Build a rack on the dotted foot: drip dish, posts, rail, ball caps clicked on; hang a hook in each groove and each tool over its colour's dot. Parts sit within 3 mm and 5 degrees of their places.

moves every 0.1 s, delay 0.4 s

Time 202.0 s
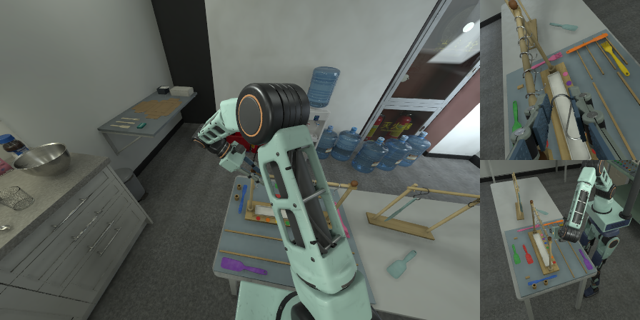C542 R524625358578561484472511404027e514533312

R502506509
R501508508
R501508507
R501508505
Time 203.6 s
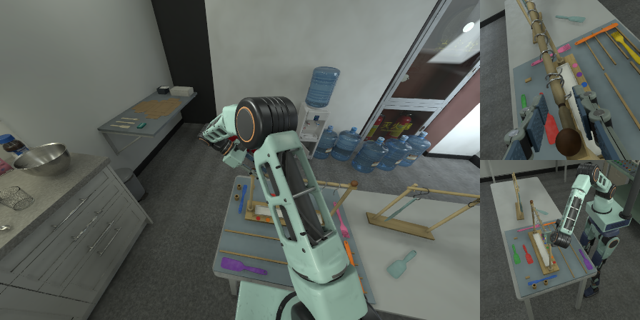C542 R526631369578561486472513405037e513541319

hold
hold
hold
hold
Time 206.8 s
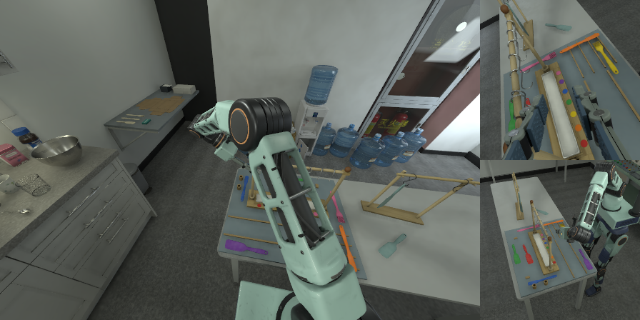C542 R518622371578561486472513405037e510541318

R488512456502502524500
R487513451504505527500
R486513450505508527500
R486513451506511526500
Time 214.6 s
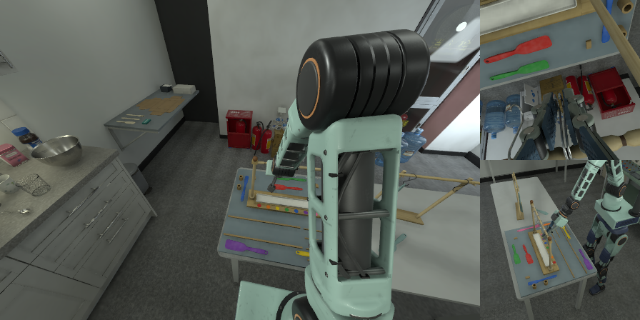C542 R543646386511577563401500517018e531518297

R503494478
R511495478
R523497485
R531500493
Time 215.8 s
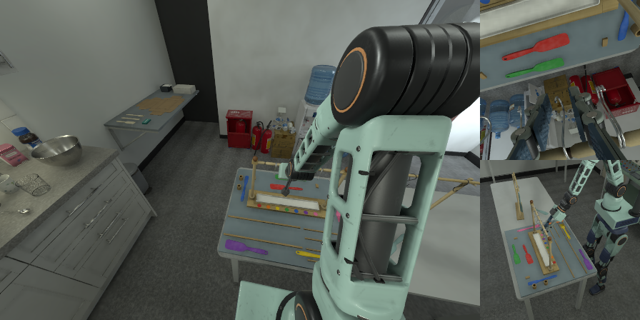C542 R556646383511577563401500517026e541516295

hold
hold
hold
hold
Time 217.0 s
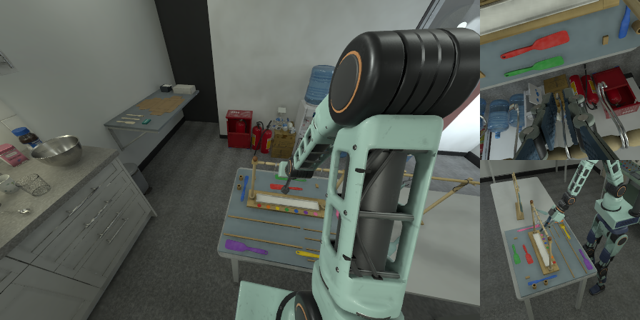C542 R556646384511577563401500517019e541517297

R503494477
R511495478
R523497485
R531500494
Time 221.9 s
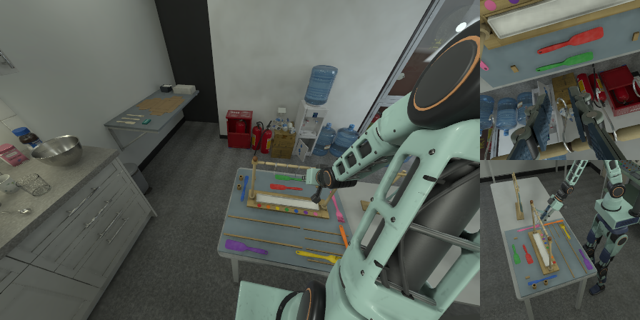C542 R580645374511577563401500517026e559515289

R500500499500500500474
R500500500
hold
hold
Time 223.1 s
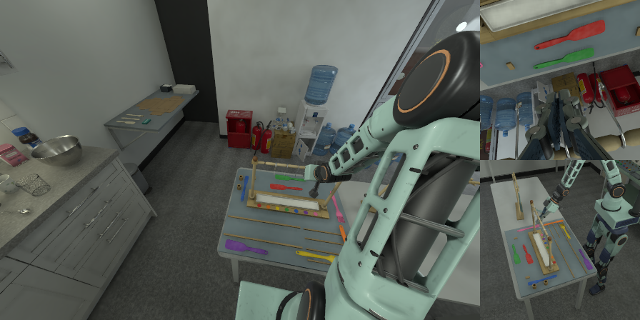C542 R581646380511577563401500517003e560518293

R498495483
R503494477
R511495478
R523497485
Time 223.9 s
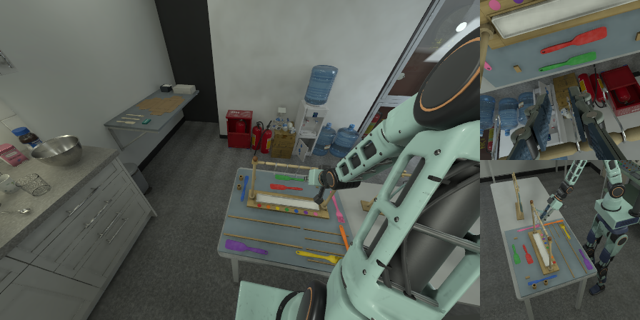C542 R583644371511577563401500517027e560514286

R503504517
R501502509
R500500503
hold
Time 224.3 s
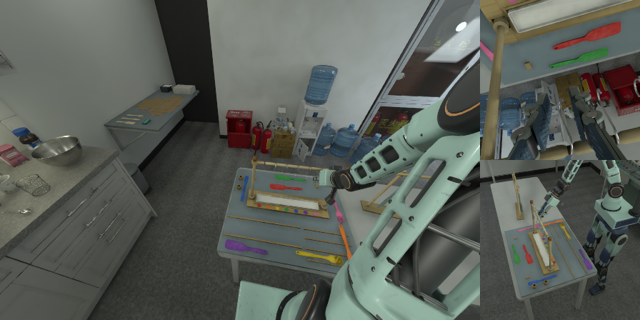C542 R593645373510577563401499517027e568517287

R501499500501500500474
R500500500
hold
hold
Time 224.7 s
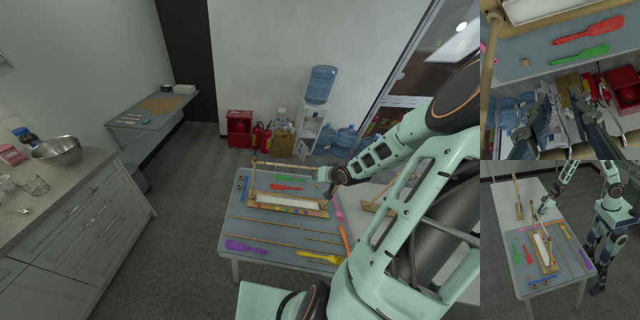C542 R594646378510577563401500517027e569519290

hold
hold
R500500500500500500516
hold
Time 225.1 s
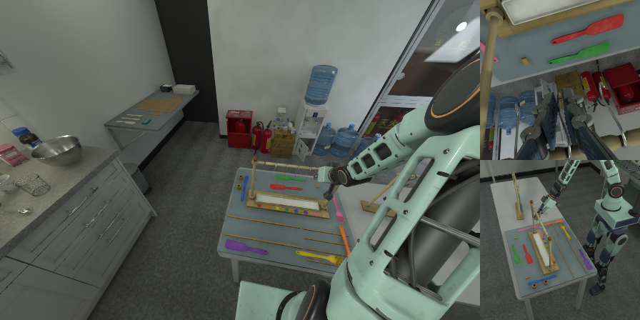C542 R594646378510576564401500517004e569519290

hold
hold
R500500499500500500504
R499497491
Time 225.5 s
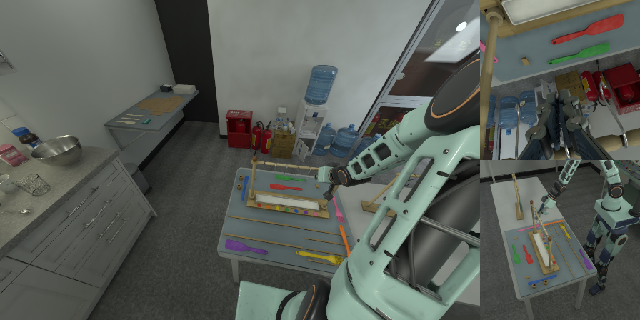C542 R594646378510576564401500517003e569519290

R498495482
R503494477
R511495478
R523498485
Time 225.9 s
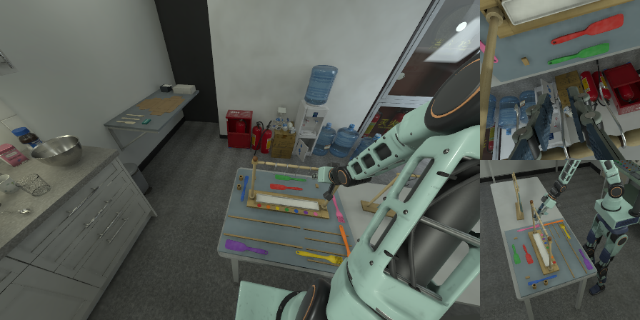C542 R594646378510576564401500517027e569519290

R531500494
R526503507
R514506518
R506506521
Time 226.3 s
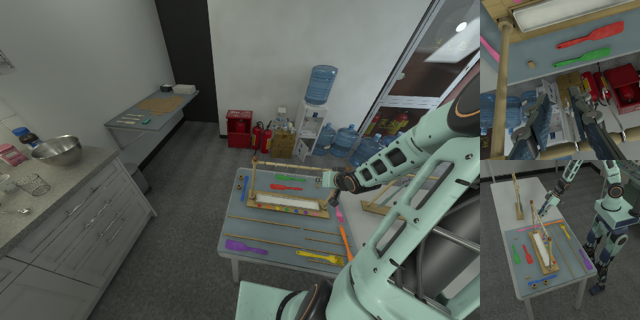C542 R596644369511576564401500517027e569516283

R503504517
R502501509
hold
R500500500
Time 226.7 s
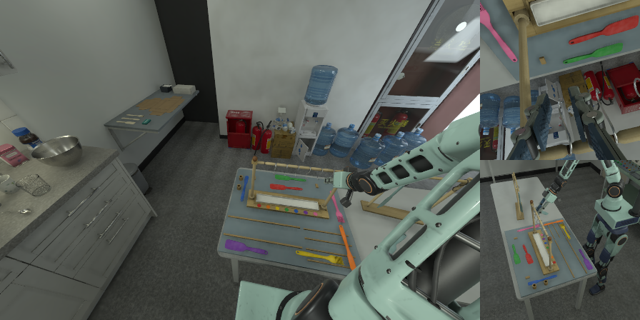C542 R606645371510577564401499517027e577519282

R500500500500500500474
hold
hold
hold
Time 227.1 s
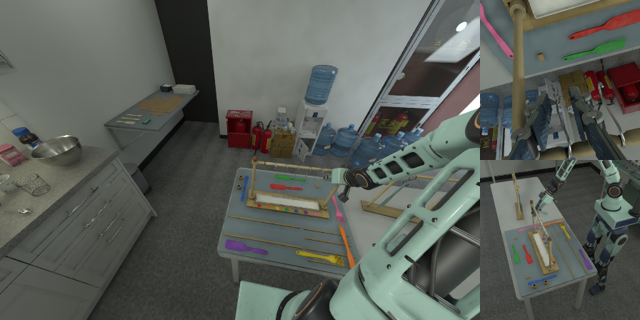C542 R607646376510577563401500517026e579521285

hold
hold
R500500500500500500516
hold
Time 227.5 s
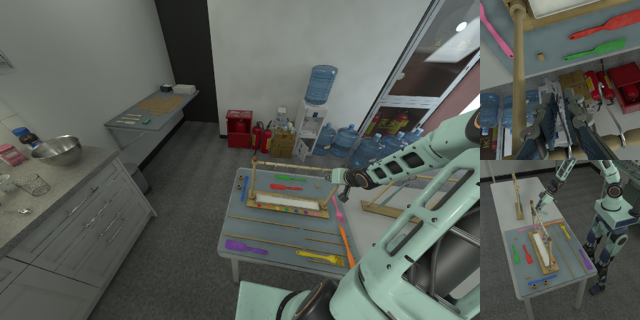C542 R607646376510577563401500517005e579521285

hold
hold
hold
hold
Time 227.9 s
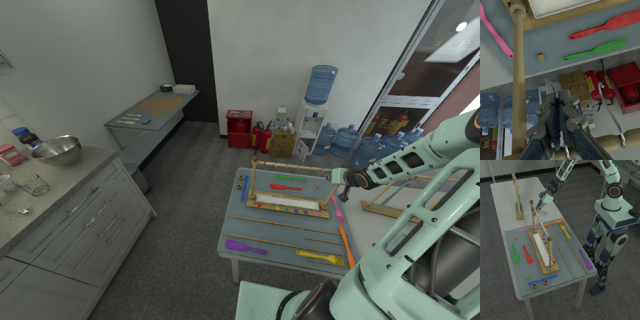C542 R607646376510577563401500517002e579521285

hold
hold
R498497488500500500504
R495493476500499499518
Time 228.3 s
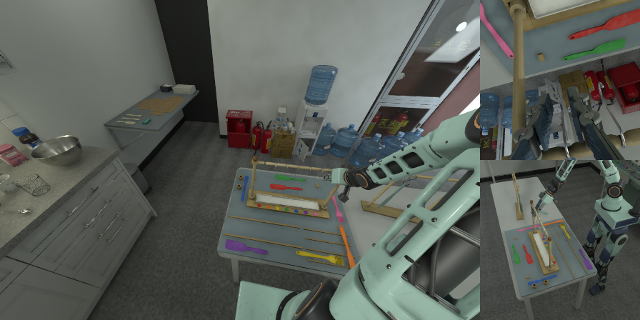C542 R607646376510577563401500517022e579521285

R491486469499496494500
R488481468497491489500
R484475469496486483500
R483471469495483479500
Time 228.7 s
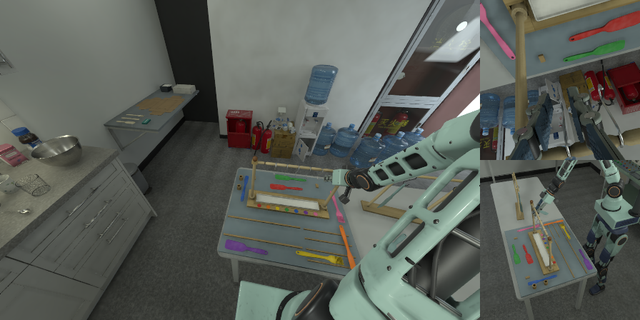C542 R606646372510577563401500517027e578520283

R480470472494481478500
R479472480494481478500
R477477504495479479500
R474483527494477480500
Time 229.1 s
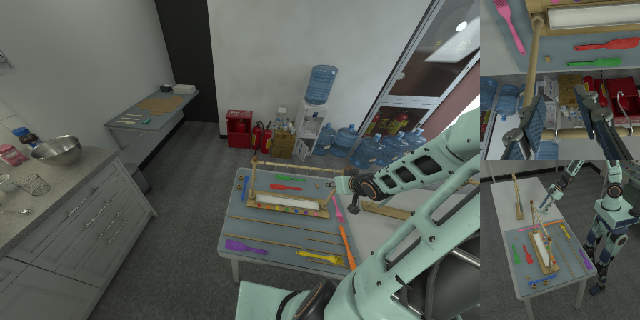C542 R600636358516576563402520501040e565512274

R468488536493477482500
R461490532492477483500
R451492519490477484500
R444495506488478485500
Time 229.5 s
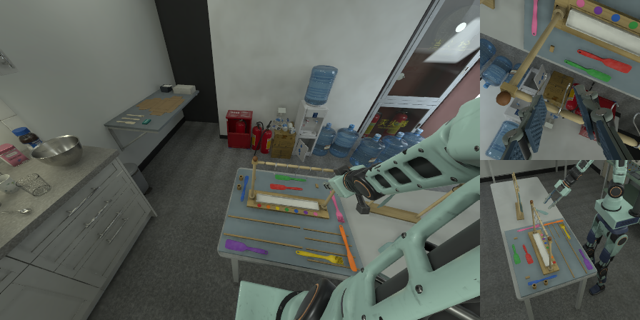C542 R591624355522575563418549470040e548506262

R441497500486478487500
R440498501485478490500
R443502507482480494500
R450505516479484498500e509507538
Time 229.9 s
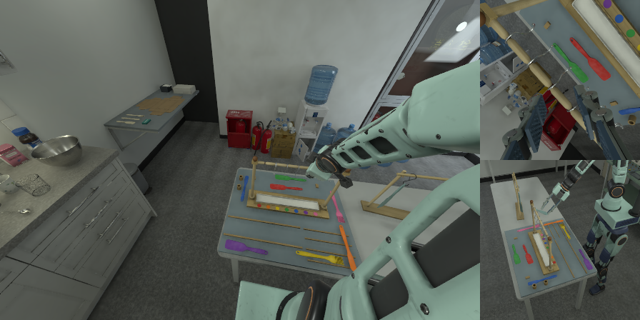C542 R572621366520578559449560438040e544506263

R468510532478490503500
R485514544480496507500
R496514541484499508500
R499510528490499507500
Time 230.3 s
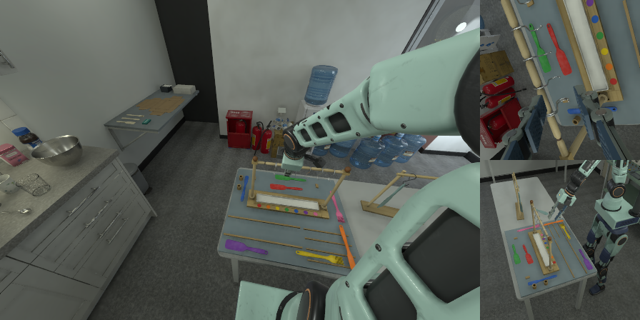C542 R547620368515589543480545413040e542506265

R500503513496499504500
hold
hold
hold
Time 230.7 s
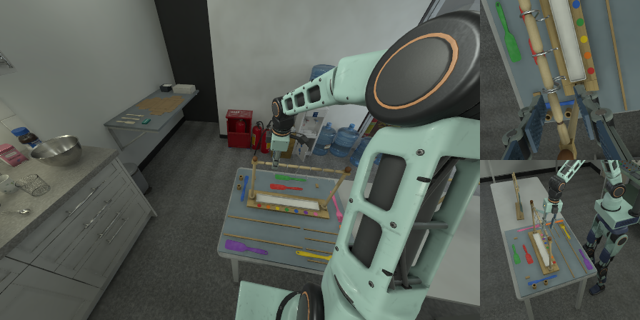C542 R539625383505599517484517403040e550515292

R500500500
hold
hold
R500507502
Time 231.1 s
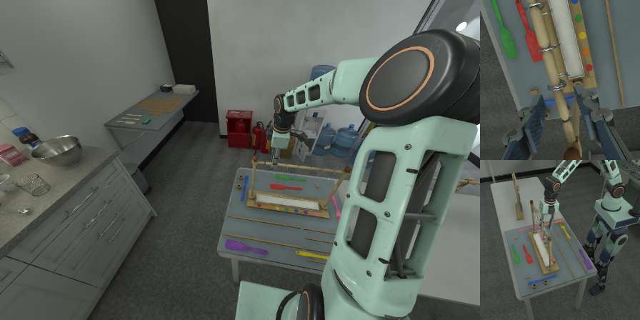C542 R539625385502599515484515402040e553519298

R501514503
R501516503
R500513502
R500510501
R501508501
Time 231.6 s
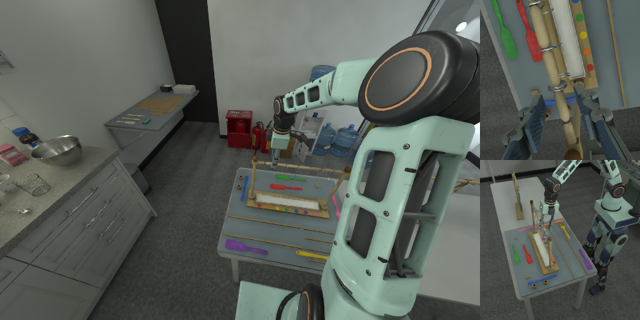C542 R540627386502599515484515402040e553519298

R501505501
hold
hold
hold
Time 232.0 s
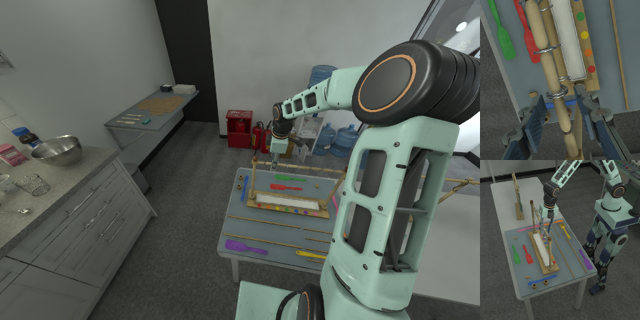C542 R540633387502599515484515402040e553521301

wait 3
R500501500
R501502500
hold
hold
R500500500500500500486
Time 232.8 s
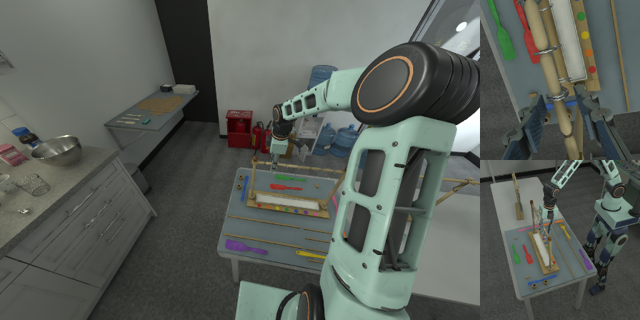C542 R540633387502599515484515402040e554521302

hold
hold
hold
R500500500500500500497
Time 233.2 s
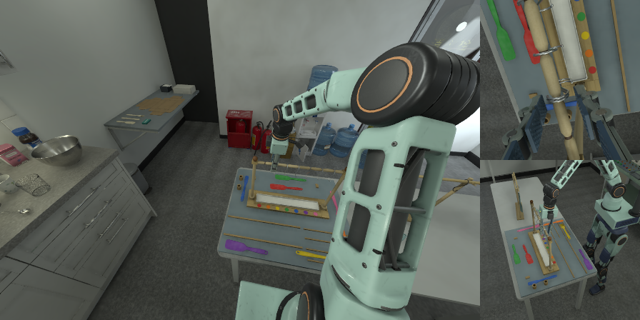C542 R540634387502599515484515402040e554522302

hold
hold
R500500500500500500496
R500500500500500500509
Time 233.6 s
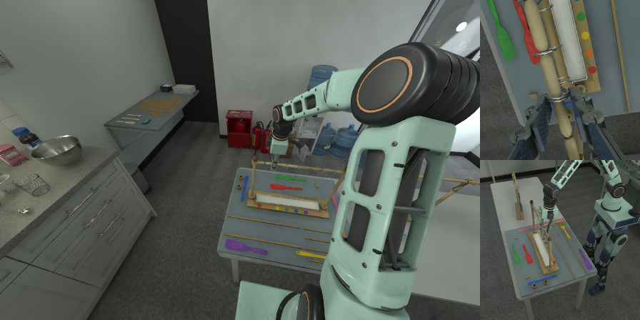C542 R540634387502599515484515402027e554522302

R500500500500500500490
hold
R500500500500500500509
R500500500500500500490
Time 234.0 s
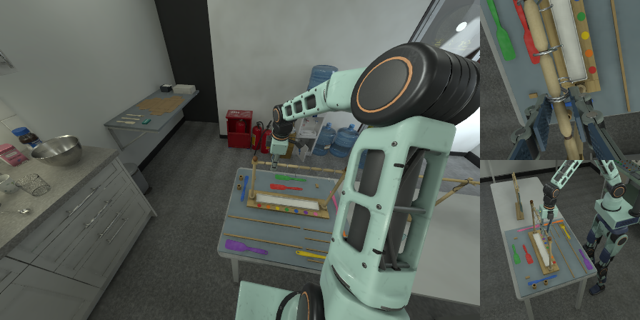C542 R540634387502599515484515402026e554522302

R500500500500500500490
R500500500500500500509
R500500500500500500490
R499499500500500500497
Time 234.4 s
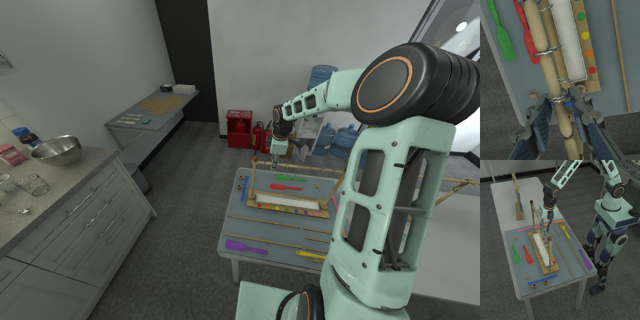C542 R540634387502599515484515402026e554522302

R497497500
R494496501
R489497502500500500496
R486499503500500500509
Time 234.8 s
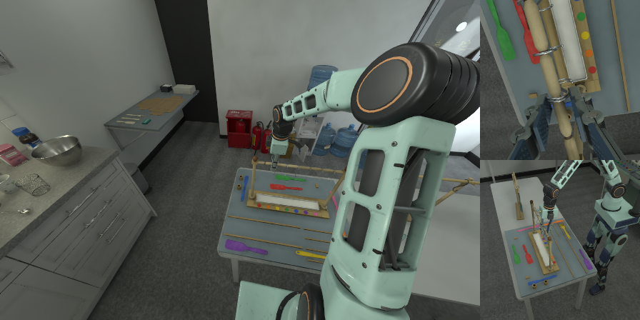C542 R540634387502599515484515402026e554522302

R484501503
R485501503
R485500503
R486500502
